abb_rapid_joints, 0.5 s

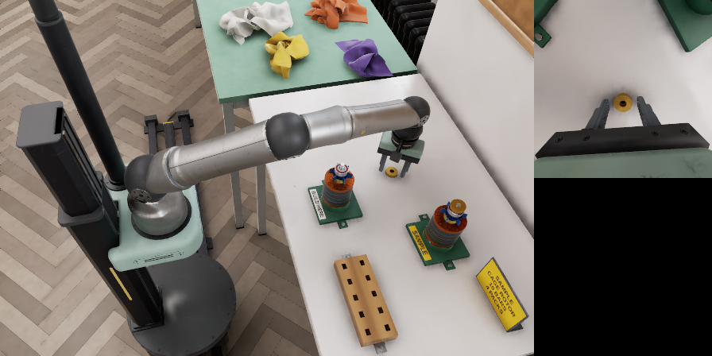R joints 24 57 43 63 -37 73 -38, 700 -32 22, 0 0 -100, -82 57 0, 50. Torso joints 440. Base. Camera 176 -701 976, 14 60 -79, 97 -23 0
MoveAbsJ [23.5,57.0,43.3,63.3,-37.2,72.8,-38.4], vmax, fine, tool0;
g_MoveTo 49.8;
Set_torso [439.5];
Set_base [0.0,0.0,0.0];

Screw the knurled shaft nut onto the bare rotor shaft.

MoveAbsJ [24.0,57.7,44.3,63.7,-38.4,72.4,-37.8], vmax, fine, tool0;
g_MoveTo 9.8;
Set_base [0.0,0.1,0.0];
